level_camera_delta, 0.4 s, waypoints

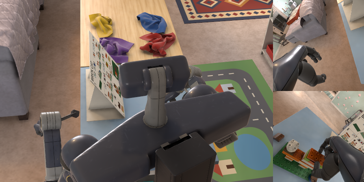R 117 1254 1260, 0 100 0, -99 0 -15, 16, tips 17 24 107, 18 66 109, 6 45 63, -10 43 56, -22 42 51. L -356 1175 1037, 0 100 0, 50 0 -86, 43, tips 15 -18 124, 24 -76 125, 6 -75 125, -10 -41 66, -21 -39 60. Base. Camera 2138, -1 66 75, 100 1 0

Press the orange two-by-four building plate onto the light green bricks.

R502500500500504500485t499505496i502488494m500500500r500500500l501499501 L499501500501500500501t499501500i500500500r500500499l500500500 B500500500
